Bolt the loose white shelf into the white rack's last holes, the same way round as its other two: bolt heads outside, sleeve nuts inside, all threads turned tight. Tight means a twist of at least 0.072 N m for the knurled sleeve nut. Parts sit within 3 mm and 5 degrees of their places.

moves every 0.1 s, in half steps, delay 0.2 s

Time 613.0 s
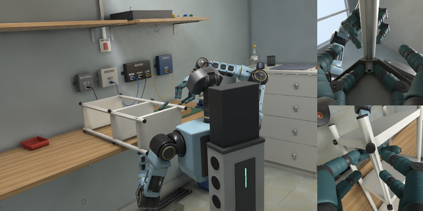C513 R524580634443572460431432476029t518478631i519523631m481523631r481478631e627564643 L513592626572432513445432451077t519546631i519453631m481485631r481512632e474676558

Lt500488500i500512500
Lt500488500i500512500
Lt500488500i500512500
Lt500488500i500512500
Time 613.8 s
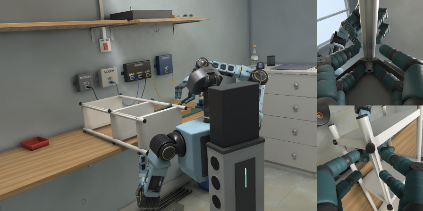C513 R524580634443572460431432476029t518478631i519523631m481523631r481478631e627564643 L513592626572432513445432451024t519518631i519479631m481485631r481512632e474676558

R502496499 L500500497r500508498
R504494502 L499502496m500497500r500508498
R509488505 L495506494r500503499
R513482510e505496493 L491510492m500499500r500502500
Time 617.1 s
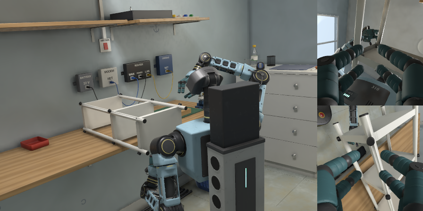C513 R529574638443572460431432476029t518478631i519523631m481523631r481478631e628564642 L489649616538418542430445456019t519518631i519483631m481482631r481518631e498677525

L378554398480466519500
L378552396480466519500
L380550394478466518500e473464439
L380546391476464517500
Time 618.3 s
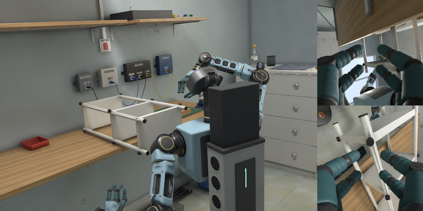C513 R529574638443572460431432476029t518478631i519523631m481523631r481478631e628564642 L438672574524451584473414458019t519518631i519483631m481482631r481518631e487663502

hold
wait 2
R502496499 L502496499
R502488499e499490498 L502488499e496486495
R502476499e500478500 L502476499e496474495
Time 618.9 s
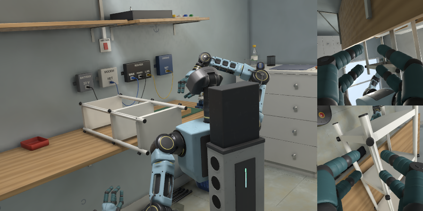C513 R529574638443572460431432476029t518478631i519523631m481523631r481478631e628564642 L436672572522452585475413458019t519518631i519483631m481482631r481518631e487663502

R502462499e500462500 L500462500e496458498
R502450499e500450500 L500448500e499448498
R503436500e499442498 L500436500e500442497
R503432500e496438498 L502430499e503438495
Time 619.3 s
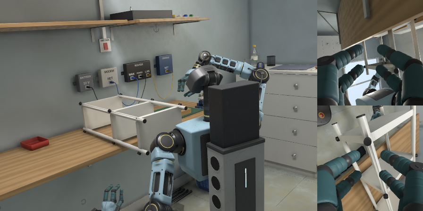C513 R529569638443572460431432476029t518478631i519523631m481523631r481478631e628559642 L436667572522452585475413458019t519518631i519483631m481482631r481518631e487657501

R502432499e496438498 L502432499e503440497
R502436499e497440500 L502436499e502440499
R502440499e500442500 L502440499e500442500
R502440499e500442500 L503440500e500442500
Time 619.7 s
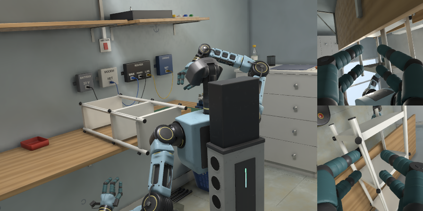C513 R529558638443572460431432476029t518478631i519523631m481523631r481478631e627550642 L436657572522453585475413458019t519518631i519483631m481482631r481518631e487648501

R502442499e500442500 L503442500e500442500
R502442499e500442500 L502440499e500442500
R502442499e500442500 L502440499e500442500
R502444499e500442500 L500442500e498442501
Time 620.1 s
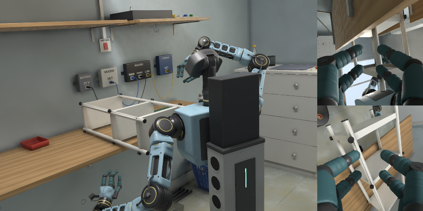C513 R529550638443572460431432476029t518478631i519523631m481523631r481478631e627541642 L436649572522453585475413458019t519518631i519483631m481482631r481518631e487639501

R502442499e500442500 L500442500e498442501
R502442499e500442500 L500444500e498442501
R502440499e500442500 L502440499e500442500
R502442499e500442500 L502442499e501442502
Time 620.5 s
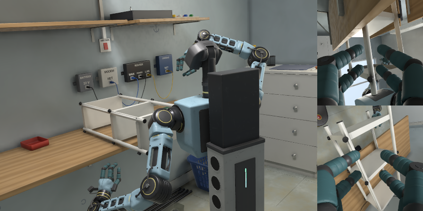C513 R529542638443572460431432476029t518478631i519523631m481523631r481478631e627532642 L436640572522453585475413458019t519518631i519483631m481482631r481518631e487630501

R503442497e500442500 L502440499e501442502
R504442499e500442500 L502440499e500442500
R503442500e500444500 L502442499e500442500
R503448500e501444502 L502448499e498444501
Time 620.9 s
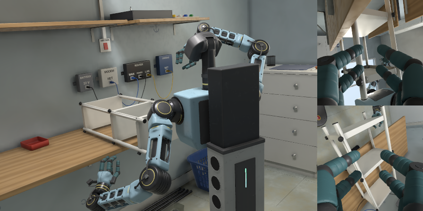C513 R529533638443572460431432476029t518478631i519523631m481523631r481478631e628523642 L436631572522452585475413458019t519518631i519483631m481482631r481518631e487621501

R502458499e504448502 L503458500e497450505
R502472499e504462502 L503470500e497464505
hold
hold
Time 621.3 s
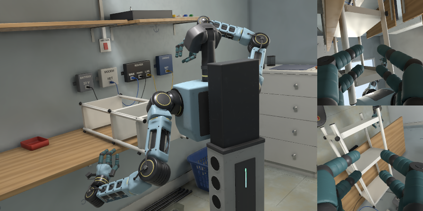C513 R529525638443572460431432476029t518478631i519523631m481523631r481478631e628515642 L436623572522452585475413458019t519518631i519483631m481482631r481518631e487613501

hold
L500498500
hold
hold
L502498499
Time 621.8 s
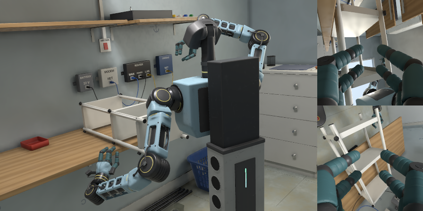C513 R529524638443572460431432476029t518478631i519523631m481523631r481478631e628514642 L436622572522452585475413458019t519518631i519483631m481482631r481518631e487612501

R502508506497500497500 L501488502502506499500t500503500i500496500m500497500r500503500
R502528519488502492500 L504466507509516498500
R502558540478504482500 L502432519517530499500i500497500r500503500
R502592566463508474500 L504394533523546499500
R503618583454512466500 L504366546524560504500
R506634593448514462500 L504350559519570510500e390482530
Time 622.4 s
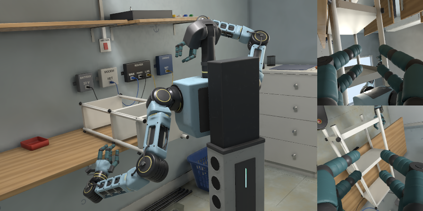C513 R529531643448572455426435483029t518478631i519523631m481523631r481478631e626516645 L437614574532447579469416456025t519521631i519479631m481479631r481521631e483612503

R509642593446516462500 L503346570510574515500e369470542
R512644591447516463500 L502348581499574524500e354452555
R512636581452518467500 L502356591487570529500e348436567
R513616567462516472500 L503370596478562533500e353420576
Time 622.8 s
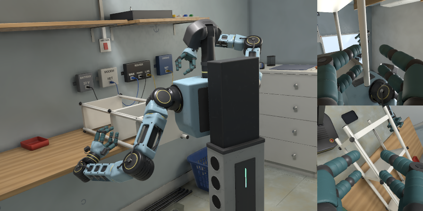C513 R530549655456567440415447504029t518478631i519523631m481523631r481478631e621524655 L437594583558444559459417462025t519521631i519479631m481479631r481521631e464609508

R511586548474512480500 L505388594471552534500e367410581
R509550526483508488500 L504408587468542534500e390406577
R506524511 L507424577467532532500
R504508502499502498500 L507440569466522531500
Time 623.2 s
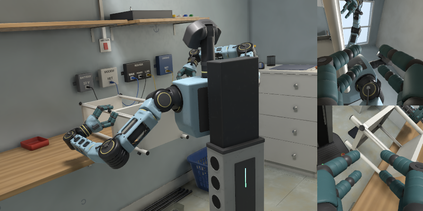C513 R531566665460559430409463520029t518478631i519523631m481523631r481478631e616531660 L438575597583461540464408484025t519521631i519479631m481479631r481521631e443596521

L511450564466516531500
L514456561463510530500
L518458560460508533500
L524460561455504534500
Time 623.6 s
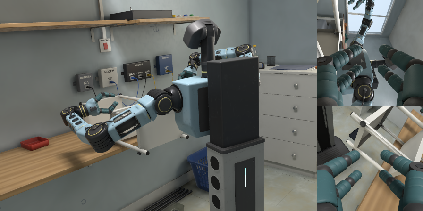C513 R532568666460558429409464522029t518478631i519523631m481523631r481478631e616531660 L440566609594485531482402508025t519521631i519479631m481479631r481521631e434586531

L531462560451500538500
L542462561445496540500
L549464560440490544500
L557466557437484546500
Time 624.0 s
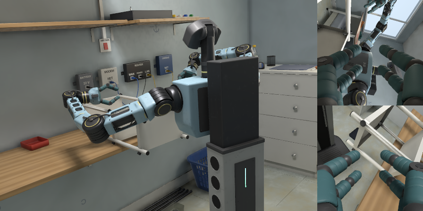C513 R531568666460558429409464522029t518478631i519523631m481523631r481478631e616531660 L444560618595511530501405532025t519521631i519479631m481479631r481521631e430580540

L562470550437478549500
L565476545437474549500
L569480539438470551500
L570486535440466549500
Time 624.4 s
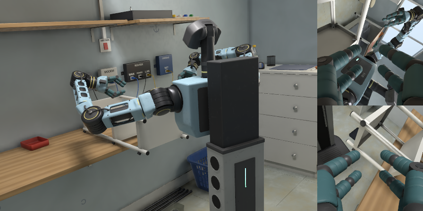C513 R532568666460558429409464522029t518478631i519523631m481523631r481478631e616531660 L452557625587539528517421558025t519521631i519479631m481479631r481521631e429573550

L568488529447464546500
L557492523456468538500
L544494516470474530500
L525496508481484518500
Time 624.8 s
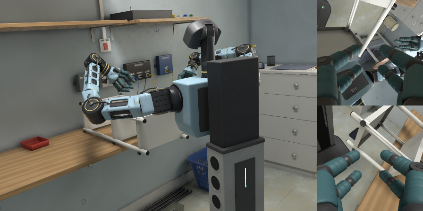C513 R532568666460558429409464522029t518478631i519523631m481523631r481478631e616531660 L463556631566571524522451585025t519521631i519479631m481479631r481521631e429566559

L513498503
hold
hold
hold
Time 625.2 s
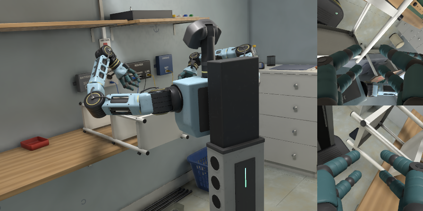C513 R532568666460558429409464522029t518478631i519523631m481523631r481478631e616531660 L465555632559578522519460590025t519521631i519479631m481479631r481521631e429563563

Rt500492500i500508500m500495500r500504500
Rt500475500i500520501
Rt500471501i500520501
Rt500472499i500520500
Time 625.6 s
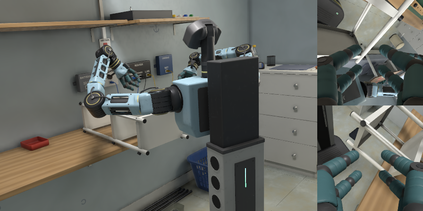C513 R532568666460558429409464522044t518469631i519530631m481520631r481480631e616531660 L465555632559578522519460590025t519521631i519479631m481479631r481521631e429563563

Rt500473495i500520498
Rt500472491i500520496
Rt500477491i500520495
Rt500482492i500518495
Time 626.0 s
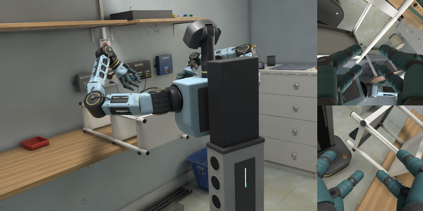C513 R532568666460558429409464522112t518428626i519557630m481518631r481481631e616531660 L465555632559578522519460590025t519521631i519479631m481479631r481521631e429563563

Rt500487493i500513496
Rt500489493i500510496
Ri500509497
hold
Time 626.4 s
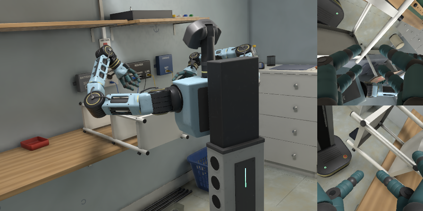C513 R532568666460558429409464522112t518410617i519572625m481518631r481482631e616531660 L465555632559578522519460590025t519521631i519479631m481479631r481521631e429563563

Ri500506498
Ri500506497
Ri500506497 B500499500
Ri500506497 B503494504
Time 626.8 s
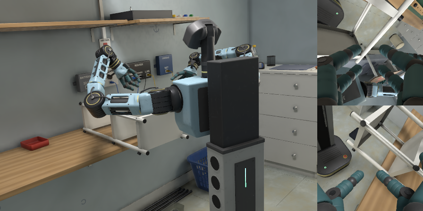C513 R532568666460558429409464522112t518408615i519580622m481518631r481482631e616531660 L465555632559578522519460590025t519521631i519479631m481479631r481521631e429563563

Ri500505497 B509485510
Ri500505497 B516473519
Ri500505497 B523463525
B528454531
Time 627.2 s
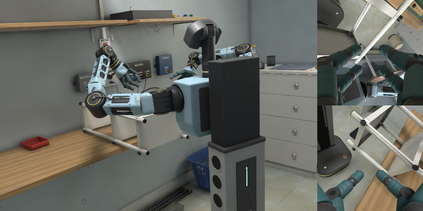C513 R532568670462559428409464519112t518408615i519585619m481518631r481482631e617531667 L466555634559577524517460590025t519521631i519479631m481479631r481521631e433563565

Ri500504497 B533448535
Ri500503497 B535444539
Ri500503498 B536442540
B535443539
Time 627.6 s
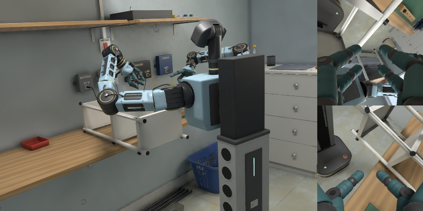C513 R534568691470558424407464509112t518408615i519591616m481518631r481482631e618531693 L472555649555578530507460591025t519521631i519479631m481479631r481521631e445563574

B534446537
B530452533
B525459528
B519468521
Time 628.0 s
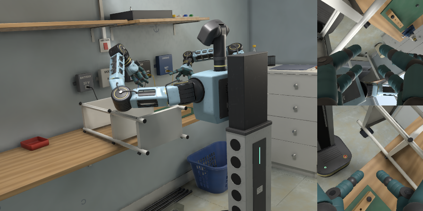C513 R533568709477558422407464501112t518408615i519592615m481518631r481482631e616531722 L476555661552578535498460592025t519521631i519479631m481479631r481521631e457563584

B513479514
B506490507
B507496503
B516496503
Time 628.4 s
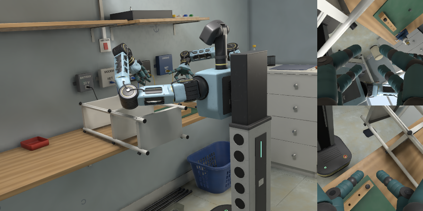C513 R532568717481558421407464496112t518408615i519592615m481518631r481482631e615531734 L478555667551578537494460592025t519521631i519479631m481479631r481521631e462563589

L500500500 B529492506
B540489508
B548486509
B551486509
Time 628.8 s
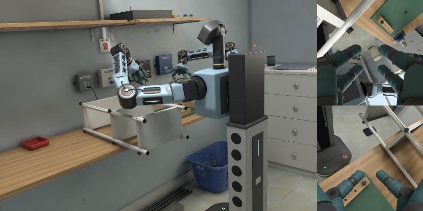C513 R526568724482558421407464495112t518408615i519592615m481518631r481482631e608531744 L472555673550578538493460591025t519521631i519479631m481479631r481521631e457563597

B549486510
B543488509
B533490507
B521494504
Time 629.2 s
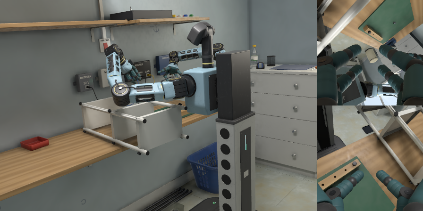C513 R512568744484558420407464492112t518408615i519592615m481518631r481482631e596531762 L460556691549578539490460591025t519521631i519479631m481479631r481521631e449563611

B509497502
hold
hold
hold
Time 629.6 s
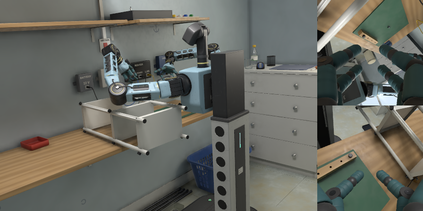C513 R510568747485558420407464492112t518408615i519592615m481518631r481482631e592531768 L458555693549578540490460591025t519521631i519479631m481479631r481521631e446563615

hold
hold
hold
hold
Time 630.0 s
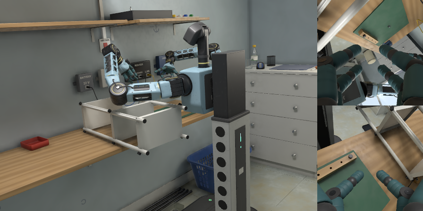C513 R510568747485558420407464492112t518408615i519592615m481518631r481482631e592531768 L458556693549578540490460591025t519521631i519479631m481479631r481521631e446563616

hold
hold
hold
R502522512495504494500 L519504508490494500500
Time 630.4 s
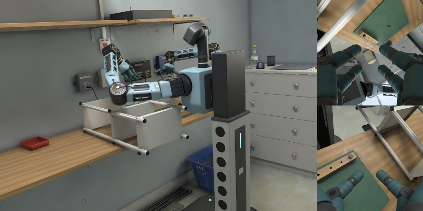C513 R510568746485558420407464492112t518408615i519592615m481518631r481482631e592531768 L458555693549578540490460591025t519521631i519479631m481479631r481521631e446563616

R503546526489510486500 L541512518479486499500
R505584547481516477500 L573526536463474502500
R509614565475524469500e475574526 L596542551451464504500
R514636574472528463500e473590527 L612560561445458506500
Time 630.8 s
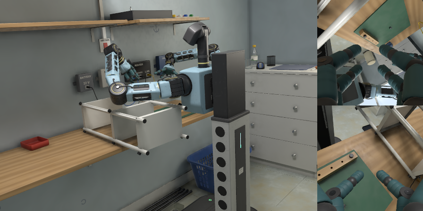C513 R510576751485554417404471499112t518408615i519592615m481518631r481482631e591534769 L464558696546582534482471594025t519521631i519479631m481479631r481521631e446562618

R517646577471532462500e472596523 L614576567446452510500
R520648572474534465500e477598519 L609592566453450512500
R519642564479532468500e482598512 L602604564461450516500
R516618544485524476500e482582507 L596614561470450517500
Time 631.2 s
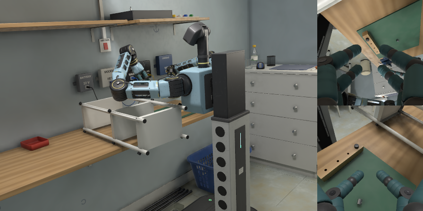C513 R512597762480544412402491518112t518408615i519592615m481518631r481482631e587548773 L481570706534592519460496591025t519521631i519479631m481479631r481521631e446560631

R509586524e486560501 L595618559476450517500
R505550506e489530499 L598618557481450518500
R502524499 L603614553484450518500
L612608548484450518500
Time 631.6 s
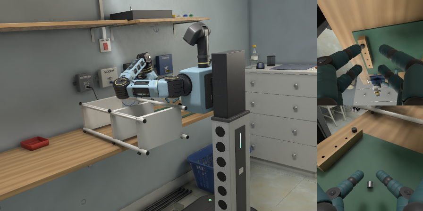C513 R514610767477541412403500526112t518408615i519592615m481518631r481482631e585558774 L493586714522597513440503580025t519521631i519479631m481479631r481521631e449561643

L617600541485450520500
L608582533488456517500
L588562526491464515500
L558538514496476508500
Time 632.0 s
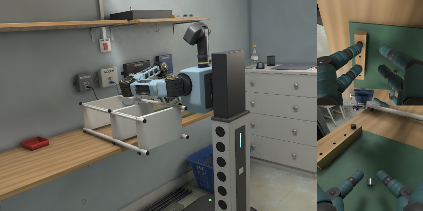C513 R514612767477541412403500526112t518408615i519592615m481518631r481482631e584559774 L510602721509599508421502561025t519521631i519479631m481479631r481521631e457562659

hold
L511506501
hold
L502500499500500500500
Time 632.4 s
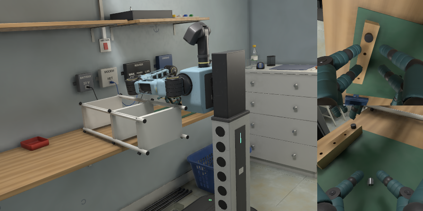C513 R514612767477541412403500526112t518408615i519592615m481518631r481482631e584559774 L517607723504600507415500553025t519521631i519479631m481479631r481521631e461563666

hold
hold
hold
hold
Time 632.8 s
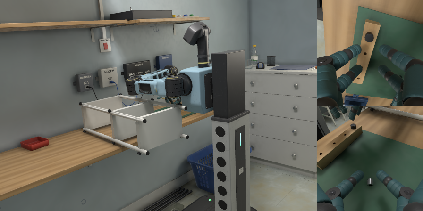C513 R514612767477541412403500526112t518408615i519592615m481518631r481482631e584559774 L517607723504600507415500553025t519521631i519479631m481479631r481521631e462563666

L499498496
R499498496
L499498496
hold
L499500496
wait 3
R502504496 L500506497
R502514496500502500500 L500514497
